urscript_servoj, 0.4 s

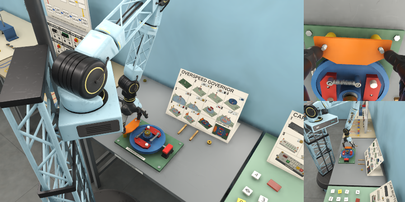R joints -44 68 11 134 24 -24 -14, 251 289 84, 0 0 -100, 77 64 0, 105, tips 0 -66 176, 30 99 175, 0 62 178, -30 99 175. Torso joints 812. Base. Camera 132 -741 1151, 17 73 -66, 97 -22 0
servoj([-0.7685, 1.1935, 0.1863, 2.3470, 0.4227, -0.4264, -0.2402])
rq_move(80)
set_thumb([0.000, -0.066, 0.176])
set_index([0.030, 0.099, 0.175])
set_middle([0.000, 0.062, 0.178])
set_ring([-0.030, 0.099, 0.175])
set_torso([0.812])
set_base([0.000, 0.000, 0.0000])

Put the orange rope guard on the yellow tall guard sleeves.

servoj([-0.7680, 1.1942, 0.1870, 2.3462, 0.4235, -0.4277, -0.2391])
rq_move(70)
set_thumb([0.000, -0.074, 0.176])
set_index([0.030, 0.123, 0.159])
set_middle([0.000, 0.057, 0.178])
set_ring([-0.030, 0.123, 0.159])
set_base([0.000, 0.000, 0.0002])
